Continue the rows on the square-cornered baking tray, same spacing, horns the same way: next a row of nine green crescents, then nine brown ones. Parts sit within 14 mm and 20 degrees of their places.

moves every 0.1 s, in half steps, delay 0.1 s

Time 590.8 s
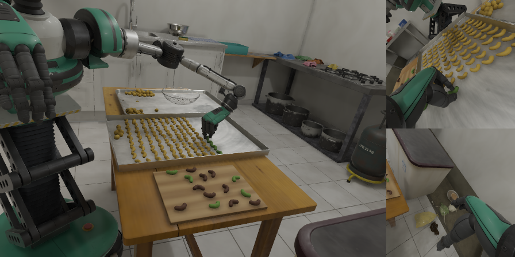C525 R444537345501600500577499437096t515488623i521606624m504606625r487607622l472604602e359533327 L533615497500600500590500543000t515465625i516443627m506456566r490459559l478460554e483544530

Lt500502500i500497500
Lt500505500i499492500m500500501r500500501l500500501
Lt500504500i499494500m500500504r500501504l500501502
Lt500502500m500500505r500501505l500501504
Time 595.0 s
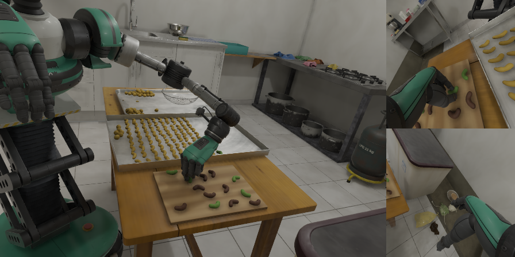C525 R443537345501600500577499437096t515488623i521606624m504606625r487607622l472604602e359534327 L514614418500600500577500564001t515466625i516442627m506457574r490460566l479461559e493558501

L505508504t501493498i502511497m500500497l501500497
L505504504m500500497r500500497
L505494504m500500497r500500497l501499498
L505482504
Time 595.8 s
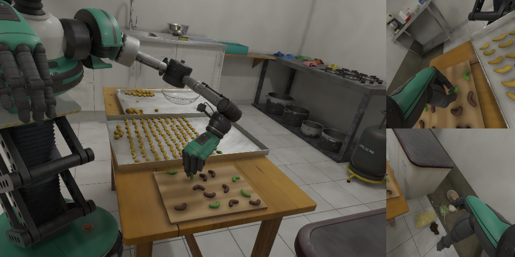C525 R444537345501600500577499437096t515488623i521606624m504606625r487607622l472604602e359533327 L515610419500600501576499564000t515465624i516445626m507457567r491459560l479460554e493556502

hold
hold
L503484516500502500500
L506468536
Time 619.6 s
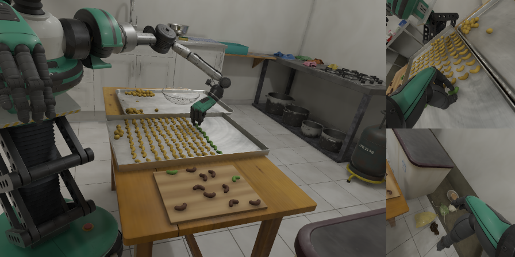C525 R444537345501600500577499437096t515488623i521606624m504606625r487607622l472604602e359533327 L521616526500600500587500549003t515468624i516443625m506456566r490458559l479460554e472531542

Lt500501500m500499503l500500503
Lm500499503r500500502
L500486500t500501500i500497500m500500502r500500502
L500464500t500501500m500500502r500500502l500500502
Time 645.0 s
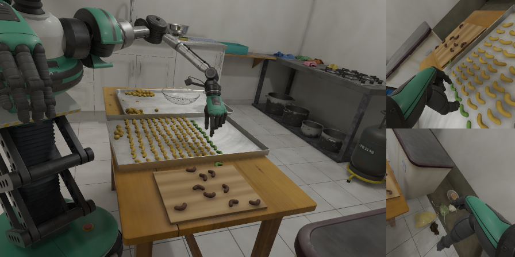C525 R444537345501600500577499437096t515488623i521606624m504606625r487607622l472604602e359533327 L531604485500600500470500595031t514485624i516422626m506456574r490460566l479461559e462523549

L506498472498458499500t501499500
L506500472499458497500i500501500
L506500472501458498500
L504498470500458500500t500499500
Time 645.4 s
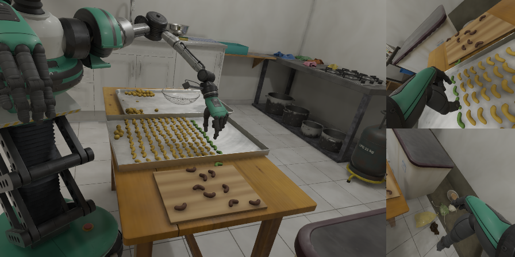C525 R444537345501600500577499437096t515488623i521606624m504606625r487607622l472604602e359533327 L533604480500600500443500582030t515485624i516422626m506456574r490460566l479461559e462520548

L504498470498458499500
L504498470498458499500
L506498470498458499500
L508498471501458498500
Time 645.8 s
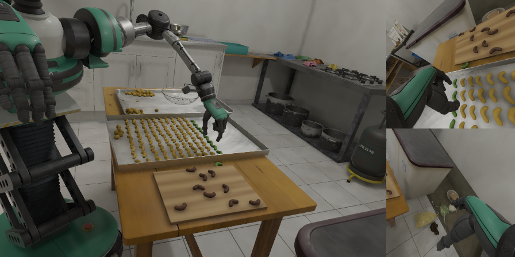C525 R444537345501600500577499437096t515488623i521606624m504606625r487607622l472604602e359533327 L533604474500600500424500566029t515484624i516423626m506456574r490460566l479461559e465518546

L508498471501458498500
L507498473501456498500
L506498472499456497500
L506498470499458497500
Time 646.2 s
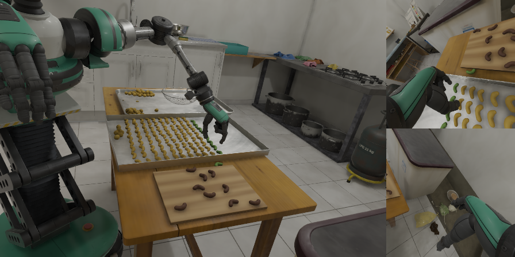C525 R444537345501600500577499437096t515488623i521606624m504606625r487607622l472604602e359533327 L535604468500600500407500537029t515484624i516423626m506456574r490460566l479461559e469523544

L506498470500458500500
L506500470500458500500
L506500472500458500500
L506500472500458500500
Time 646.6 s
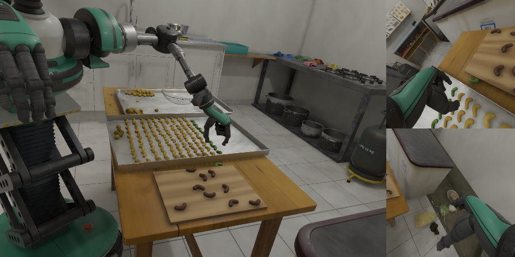C525 R444537345501600500577499437096t515488623i521606624m504606625r487607622l472604602e359533327 L536604462500600500400500509029t515484624i516423626m506456574r490460566l479461559e475531540

L506498472500458500500
L506500472500460500500
L504500470500460500500
L506500470503458499500
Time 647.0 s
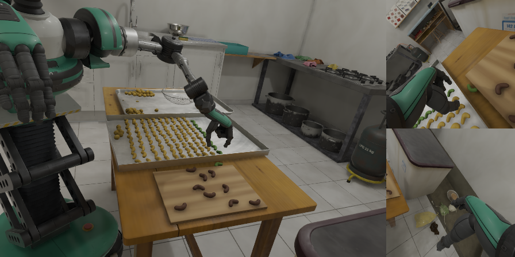C525 R444537345501600500577499437096t515488623i521606624m504606625r487607622l472604602e359533327 L537604457500600499402500480029t515484624i516423626m506456574r490460566l479461559e482540532

L506500472503458499500
L505502474500462500500e526530445
L504506478500468500500
L502510482500476500500
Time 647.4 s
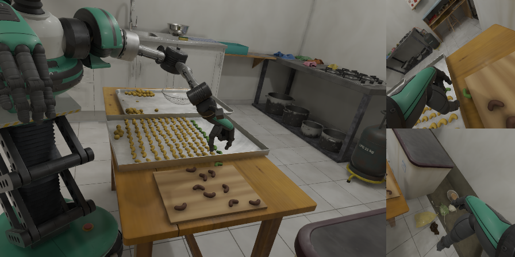C525 R444537345501600500577499437096t515488623i521606624m504606625r487607622l472604602e359533327 L539604452500600500410500456029t515484624i516423626m506456574r490460566l479461559e488548521

L500518487
L500520494500496500500
L501516498
L500508500
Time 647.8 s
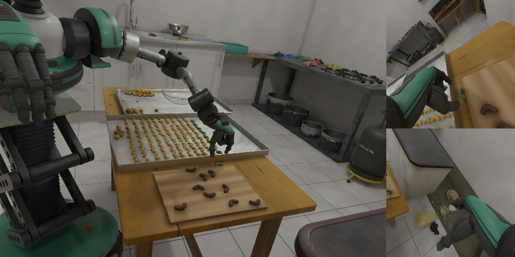C525 R444537345501600500577499437096t515488623i521606624m504606625r487607622l472604602e359533327 L539608449500600500416500446029t515484624i516423626m506456574r490460566l479461559e489551516

hold
hold
hold
L502512494500510500500
L503526491500520500500
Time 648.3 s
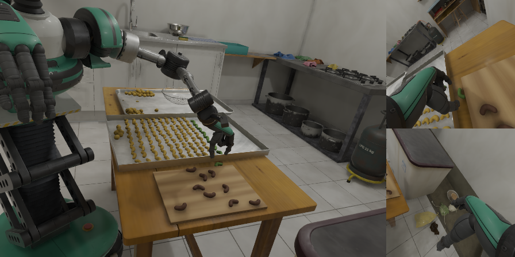C525 R444537345501600500577499437096t515488623i521606624m504606625r487607622l472604602e359533327 L539608449500600500415500447029t515484624i516423626m506456574r490460566l479461559e489552516

L503534492500520500500
L501532496500512500500t500497500i500503500
L501526498t500495500i500505500
L501520498i500506500
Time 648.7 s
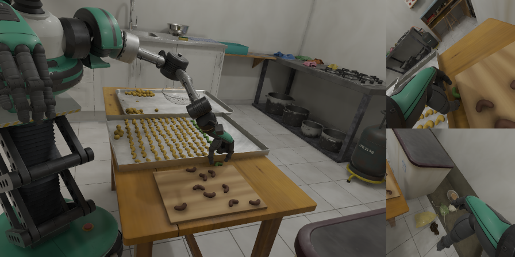C525 R444537345501600500577499437096t515488623i521606624m504606625r487607622l472604602e359533327 L540615447499600500410500457027t515483624i516424626m506456574r490460566l479461559e489553516

L500512500t500496500
L500508500t500497499i500505499m500500499r500500499
Lt500499500i500501500m500500499r499500500
Lt500498499i500503499r500500499
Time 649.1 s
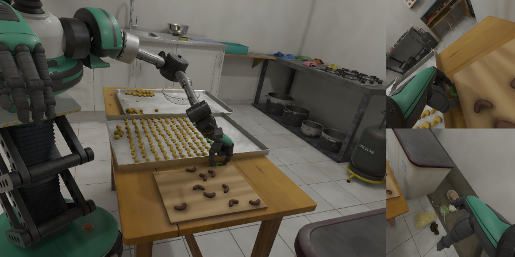C525 R444537345501600500577499437096t515488623i521606624m504606625r487607622l472604602e359533327 L540617447500600500410500456020t515478624i516430625m506457574r490460566l479461559e489554516

L503502503t500497500i500504499m500500498r500500498l500499498
L511502506m500500497r500500497
L519500511500502500500i500504500m500500497r500500497l500500498
L529502514500504500500i500502500m500500497r500500497l500500498
L535502516500516500500t500496499i500502500r500499498
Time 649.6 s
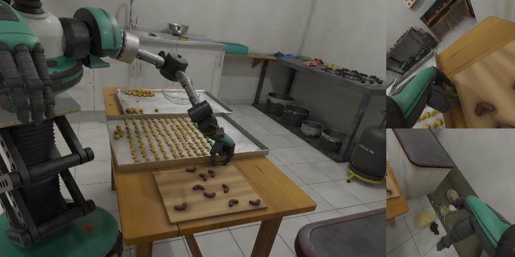C525 R444537345501600500577499437096t515488623i521606624m504606625r487607622l472604602e359533327 L542617448500600500410500457019t515478624i516432625m506456571r490460563l479460557e489554516

L540502518501528498500
L547502517503538499500t500497500i500501500
L551502512500540500500t500498500m500500501r500500501
L549502505500538500500l500500501
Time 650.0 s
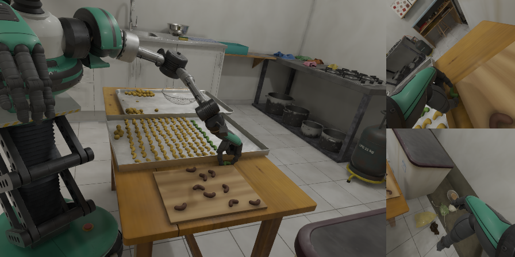C525 R444537345501600500577499437096t515488623i521606624m504606625r487607622l472604602e359533327 L550617451500600500404500473018t515478624i515433625m506456569r490459561l478460556e488551519

L544502503500532500500t500498500i499500500m500500502r500500502
L537502498501526498500m500500502l501500502
L531502496501522498500i500499500
L523504495500516500500t500498500r500500501
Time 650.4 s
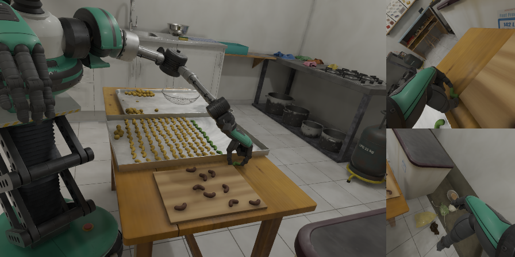C525 R444537345501600500577499437096t515488623i521606624m504606625r487607622l472604602e359533327 L558617452500600500400500495019t515479624i515433625m506457571r490459563l478460557e488550520

L518504496500510500500i500501500m500500501
Lt500499500i500499500m500500502l500500501
L504502499t500501500i499494501r500501501
Lt501503500i500492501m500500502r500500502l500500502
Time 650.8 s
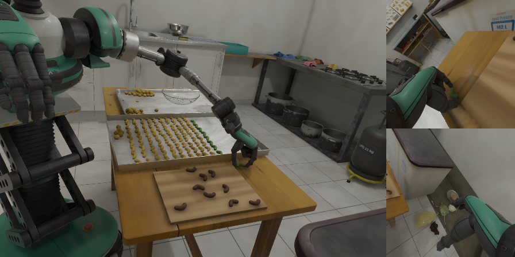C525 R444537345501600500577499437096t515488623i521606624m504606625r487607622l472604602e359533327 L562617451499600500400499503019t515479625i515433625m506457572r490459564l479460558e488551519

Li500492500r500500502
Li500493500
Lt500502500i500494500
Li500496500
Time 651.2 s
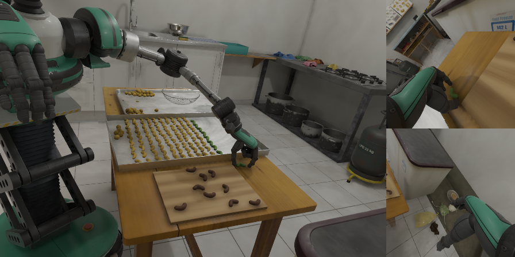C525 R444537345501600500577499437096t515488623i521606624m504606625r487607622l472604602e359533327 L562617451500600500400500504025t515481625i515425625m507457574r490459566l479461560e488550519

hold
L500502500500502500500
Lt500502500i499500500
Lt500500499
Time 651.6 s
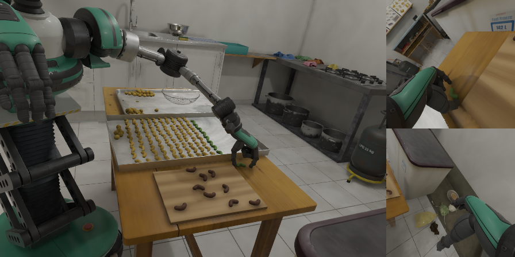C525 R444537345501600500577499437096t515488623i521606624m504606625r487607622l472604602e359533327 L562617451500600500400500504028t515482624i515421625m507457574r490459566l479461560e488550519

Lt500496500i500504500m500500499r500500498l500500498
Lm500500497r500500497
L500488500t500495500i501505500l500500497
L500466500i501505499m500500497r500500497
L502450501500506500500t500494499i500505499m500500497r500500497l501500498
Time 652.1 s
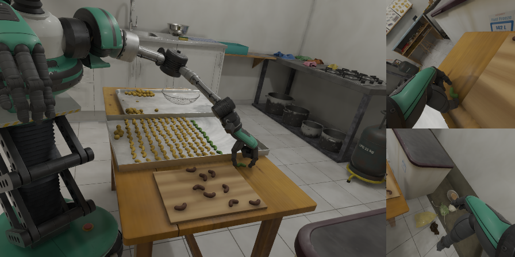C525 R444537345501600500577499437096t515488623i521606624m504606625r487607622l472604602e359533327 L562616451500600500400500504023t515479624i515425625m507457571r490459564l479460558e488550519

L502452501500520500500t500495499m500500497r500500497l501499498
L501468503500532500500t500498501i500502501m500500504r500500504l500500503
L501484503500538500500t500499501i500502501l500501504
L501496503499540502500t500498501i500502501
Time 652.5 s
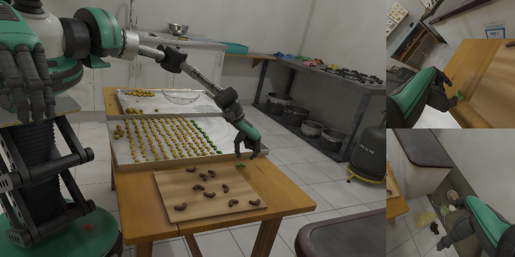C525 R444537345501600500577499437096t515488623i521606624m504606625r487607622l472604602e359533327 L562608451500600501401500516015t515473624i515430625m507457569r490460562l479460556e487547522

L501500503499540502500t500498500i500504500
L499500502499540502500t500497499
L501498503500540500500t500494499i500506499m500500498r500500498l500500498
L501498503500538500500t500499500i500501500m500500501r499500500l500499500
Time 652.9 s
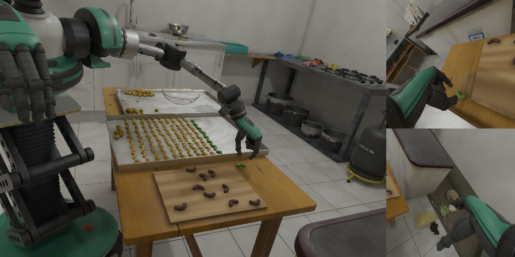C525 R444537345501600500577499437096t515488623i521606624m504606625r487607622l472604602e359533327 L562607451500600501410499543012t515472624i515433625m507457574r490460566l479461560e486545525

L501500503500524500500t500496499i500504499m500500499r500500499l500500499
Lt500503500i500499500m500500502r500500501l500500501
L500500500498502499500
hold
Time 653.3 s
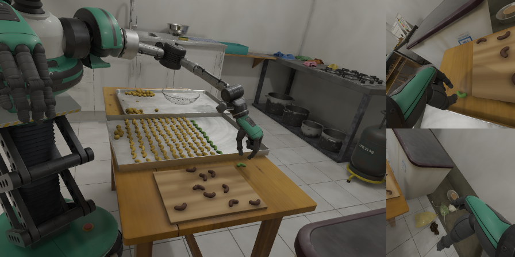C525 R444537345501600500577499437096t515488623i521606624m504606625r487607622l472604602e359533327 L563607451500600501419500558006t516468623i515436625m507457573r490460565l479461559e486544526

hold
L500500500500508500500
L501500503500518500500
L501500503500528500500
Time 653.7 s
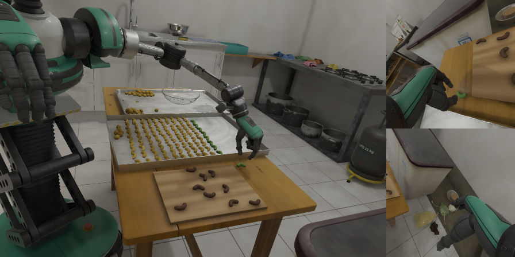C525 R444537345501600500577499437096t515488623i521606624m504606625r487607622l472604602e359533327 L563607451500600500420500560010t515471624i515434625m507457574r490460566l478461560e485544526

L501498503500536500500
L501498503499540502500
L501500503499540502500
L501500503500540500500
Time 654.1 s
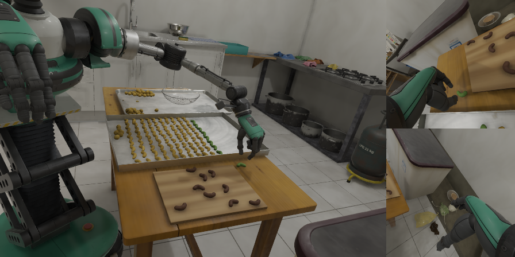C525 R444537345501600500577499437096t515488623i521606624m504606625r487607622l472604602e359533327 L563607452500600500436500577010t515471624i515434625m507457575r490460566l478461560e486545525

L501500503502540501500
L501500503502540501500
L502500501499538502500
L502498501499534502500
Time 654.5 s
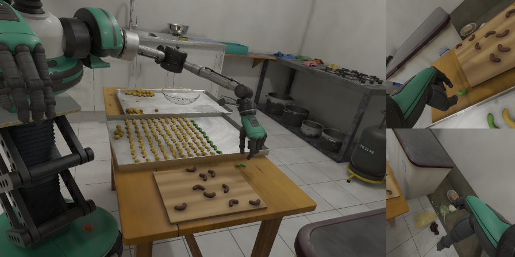C525 R444537345501600500577499437096t515488623i521606624m504606625r487607622l472604602e359533327 L563607452500600500460500592010t515471624i515434625m507457575r490460566l478461560e488548521

L499498502500528500500
L499500502500516500500
hold
hold
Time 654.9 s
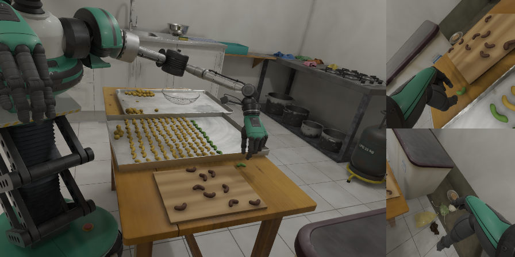C525 R444537345501600500577499437096t515488623i521606624m504606625r487607622l472604602e359533327 L564607452500600500478500597010t515471624i515434625m507457575r490460566l478461560e489550517

L500502500
hold
hold
hold
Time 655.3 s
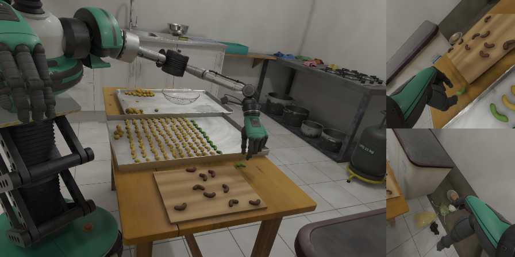C525 R444537345501600500577499437096t515488623i521606624m504606625r487607622l472604602e359533327 L564607452500600499478500598010t515471624i515434625m507457575r490460566l478461560e489550517

L496510501
L490522499
L485528499
L486526497
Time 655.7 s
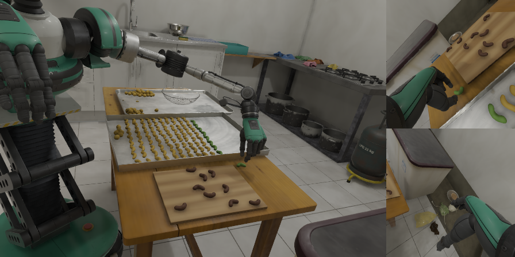C525 R444537345501600500577499437096t515488623i521606624m504606625r487607622l472604602e359533327 L563610452500600500478500598010t515471624i515434625m507457575r490460566l478461560e489551517

L492526499
L496526499t500499500i500501500
L500522500t500496500i500503500
L500516500
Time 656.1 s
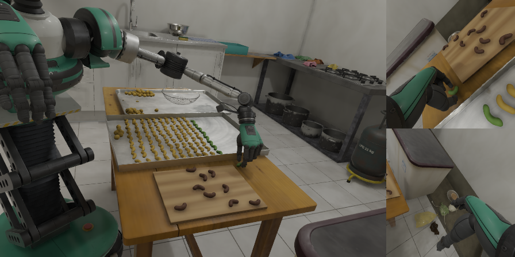C525 R444537345501600500577499437096t515488623i521606624m504606625r487607622l472604602e359533327 L561616452500600500478500598010t515471624i516435625m507457575r490460566l478461560e488552517

L499510502i500503500
Lt500497501i500503501
hold
Lt499497500i500504500
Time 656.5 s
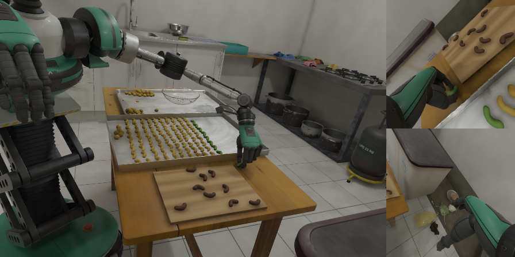C525 R443537345501600500577499437096t515488623i521606624m504606625r487607622l472604602e359533327 L561616451500600499478501598005t516467624i515437625m507457575r490460566l478461560e488553517

Lt500495500i501506500
Lt500495500i501507500
Lt500495500i501507500
L498508506t500497499i501506498
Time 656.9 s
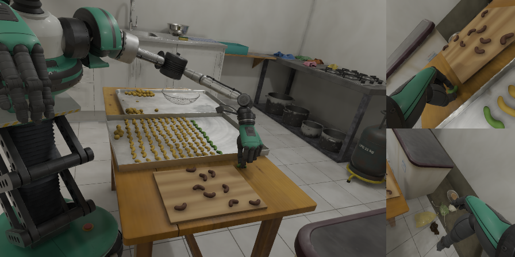C525 R443537345501600500577499437096t515488623i521606624m504606625r487607622l472604602e359533327 L561616451500600498478502598000t515464625i516439627m507457575r490460566l478461560e488553517

L500498506t500494497i501509496m500500497r500500498l501500498
L501484504r500500497l501500497
L501474503t501491498i502509498m500500497
L500472500t501491498i501508498m500500497r500500497l500500497
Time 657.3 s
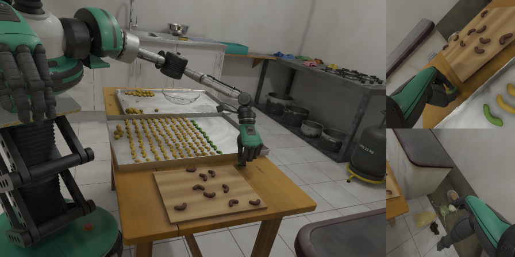C525 R444537345501600500577499437096t515488623i521606624m504606625r487607622l472604602e359533327 L561614452500600499478501598000t515464624i516442625m507457572r490460563l479461557e488552517

L498482499m500500497r500500497
hold
Lm500500497r500499498l500499498
hold
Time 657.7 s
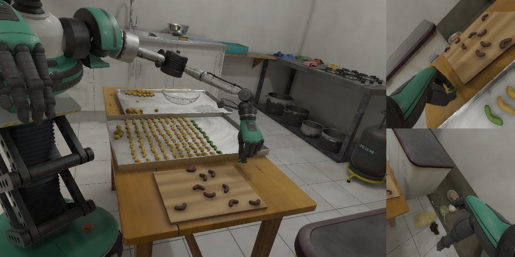C525 R444537345501600500577499437096t515488623i521606624m504606625r487607622l472604602e359533327 L561611452500600500478500598000t515462625i516442626m507457569r490460560l479461555e488551518

hold
L495478509500502500500
L490460522500508500500
L478456551500520500500
L462470578500530500500
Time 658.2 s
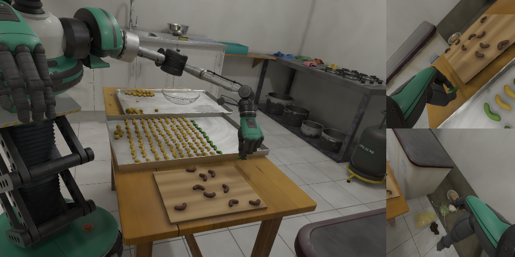C525 R444537345501600500577499437096t515488623i521606624m504606625r487607622l472604602e359533327 L560607454500600500480500598000t515462625i516442626m507457567r490459559l479460554e488549520

L453484598501538503500
L449494603501540503500
L449500603499542502500
L449500603499542502500
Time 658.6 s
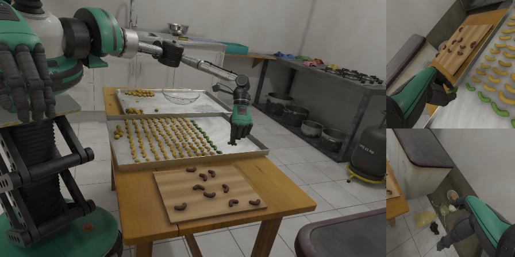C525 R444537345501600500577499437096t515488623i521606624m504606625r487607622l472604602e359533327 L552603471501600500504500600000t515462625i516442626m507457567r490459559l479460554e482542530

L449500603501542504500
L449500603501540504500
L448500605499540502500
L448500605499542502500
